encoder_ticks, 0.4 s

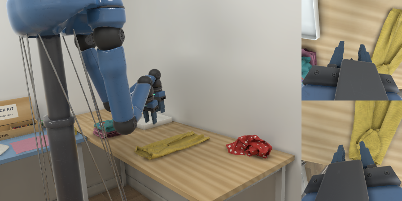R joints -49 6 114 0 -105 18, 358 103 953, 16 20 -97, 51 -85 -9, 39. L joints 9 12 107 0 -113 2, 504 287 953, 11 2 -99, 20 -98 0, 38. Torso joints 737. Base. Camera -211 -1250 1368, 38 90 -20, 91 -41 -7
1494,2113,3344,2054,853,2257,39,2155,2181,3268,2044,767,2068,38,737,0,0,2048

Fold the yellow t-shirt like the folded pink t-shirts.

1494,2114,3344,2053,852,2257,39,2156,2181,3268,2044,767,2068,38,737,14,-29,2165
